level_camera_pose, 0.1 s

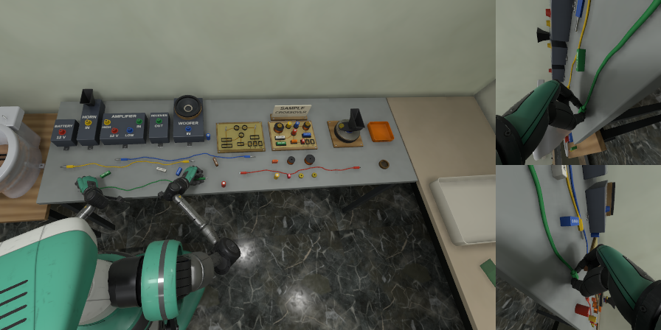R -104 1190 476, 66 74 12, -15 -2 99, 4, tips 14 34 124, 16 61 125, 7 45 63, -9 41 57, -22 41 51. L -619 1190 397, -67 74 -9, 16 3 -99, 0, tips 14 -36 124, 16 -58 125, 7 -44 65, -10 -41 58, -21 -40 52. Base. Camera 2003, 9 90 42, 99 -10 0
R474797369566574512485498599004t500500500i500500500m500500500r500500500l500500500 L345797349433574491516503401000t500500500i500500500m500500500r500500500l500500500 B500500500

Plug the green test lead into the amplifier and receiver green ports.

R474798369566574512485498599008t501496500i499502500m500500501l501500500 L345798349433574491516503401000t503483494i503518493m500499498l501500500
